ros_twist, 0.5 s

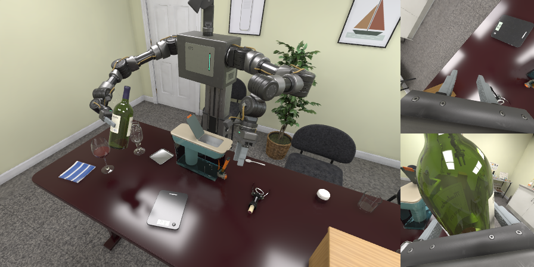R 650 -120 1130, 1 98 -19, 90 8 42, 98. L 579 531 1189, 44 8 -89, -68 -62 -39, 46. Base. Camera 1141 759 1722, -66 -48 -57, -60 80 2

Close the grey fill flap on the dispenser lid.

right_twist: {linear: {x: -0.001, y: -0.001, z: -0.001}, angular: {x: 0.00, y: 0.00, z: 0.00}}
right_gripper: {position: 0.088}
left_twist: {linear: {x: 0.000, y: 0.000, z: 0.000}, angular: {x: 0.00, y: 0.00, z: 0.00}}
left_gripper: {position: 0.046}
cmd_vel: {linear: {x: 0.000, y: 0.000}, angular: {z: 0.029}}
